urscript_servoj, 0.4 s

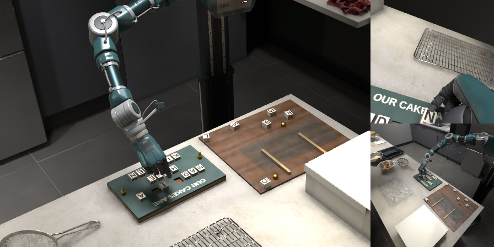R joints 64 68 -92 70 124 -29 -24, 571 -401 91, -4 29 -95, 99 12 0, 11, tips 16 28 124, 15 64 126, 7 45 63, -10 42 56, -22 42 51. Torso joints 889. Base. Camera 1990 -693 1268, -80 21 -57, 30 95 -7
servoj([1.1224, 1.1887, -1.6106, 1.2283, 2.1692, -0.5144, -0.4221])
rq_move(226)
set_thumb([0.016, 0.028, 0.124])
set_index([0.015, 0.064, 0.126])
set_middle([0.007, 0.045, 0.063])
set_ring([-0.010, 0.042, 0.056])
set_little([-0.022, 0.042, 0.051])
set_torso([0.889])
set_base([0.000, 0.000, 0.0000])

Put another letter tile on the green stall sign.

servoj([0.9962, 1.0872, -1.4578, 0.9089, 2.4092, -0.7470, -0.8827])
rq_move(255)
set_thumb([0.016, 0.040, 0.121])
set_index([0.017, 0.051, 0.122])
set_ring([-0.011, 0.042, 0.056])
set_little([-0.021, 0.042, 0.051])
set_base([0.000, 0.000, 0.0002])
